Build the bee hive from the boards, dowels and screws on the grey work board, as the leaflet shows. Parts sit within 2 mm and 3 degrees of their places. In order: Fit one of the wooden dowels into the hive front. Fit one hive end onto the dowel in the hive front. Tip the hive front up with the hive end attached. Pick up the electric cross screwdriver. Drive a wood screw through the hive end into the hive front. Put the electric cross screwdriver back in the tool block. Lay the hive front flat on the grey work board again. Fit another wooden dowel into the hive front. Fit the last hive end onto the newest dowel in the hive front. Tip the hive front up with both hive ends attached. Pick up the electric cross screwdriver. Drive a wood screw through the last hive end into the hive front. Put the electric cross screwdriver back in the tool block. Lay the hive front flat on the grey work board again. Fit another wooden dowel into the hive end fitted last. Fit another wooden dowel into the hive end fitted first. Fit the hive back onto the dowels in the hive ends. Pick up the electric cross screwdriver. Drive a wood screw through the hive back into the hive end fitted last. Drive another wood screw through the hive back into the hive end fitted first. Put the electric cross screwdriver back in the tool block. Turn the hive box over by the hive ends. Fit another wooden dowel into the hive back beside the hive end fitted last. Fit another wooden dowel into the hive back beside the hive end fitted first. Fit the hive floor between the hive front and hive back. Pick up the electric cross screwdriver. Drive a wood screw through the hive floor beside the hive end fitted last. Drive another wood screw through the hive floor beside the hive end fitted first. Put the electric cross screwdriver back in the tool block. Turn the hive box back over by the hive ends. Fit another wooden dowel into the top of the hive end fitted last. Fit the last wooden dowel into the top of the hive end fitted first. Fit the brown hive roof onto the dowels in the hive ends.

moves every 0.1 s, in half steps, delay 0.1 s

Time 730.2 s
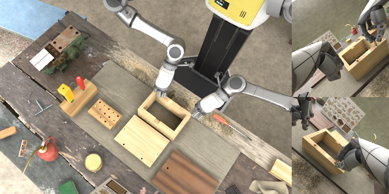C566 R523781380499600500453500412011t516537635i526564636m507564636r489544571e467717461 L553781356468594488575533557000t522452587i519448635m506453581r489457572e666733340

R438460518t500499500 L427486562e404536503
R415482525500498498500 L429486562e402532509
R401494527 L429488560e403530513
R399494527500498500500 L429488558e403526517
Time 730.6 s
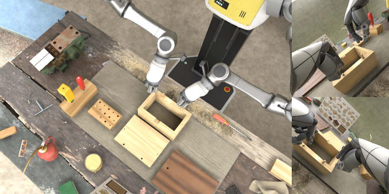C566 R511775383500600500453500412013t516536635i526566636m507566635r489544571e462710470 L539779367468594488575533557000t522452587i519448635m506453581r489457572e651739341

R399494527 L436496553e414522521
R400492525 L449502545e430518523
R402492525 L471508528e462514515
R406492524500498500500 L493510509e491508505
